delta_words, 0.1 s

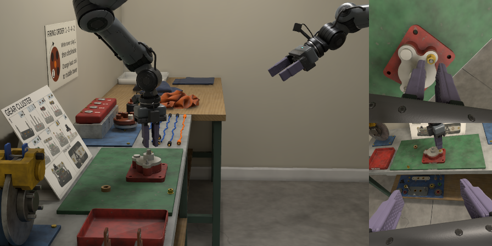R 298 237 1650, -82 55 -15, -17 2 98, 94. L -110 460 1631, 0 100 0, 92 -1 40, 21. Camera 566, 0 23 97, 100 0 0

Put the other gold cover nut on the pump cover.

R right 0 tipaway 0 L right 11 up 17 near 33 ccw 23 open 16
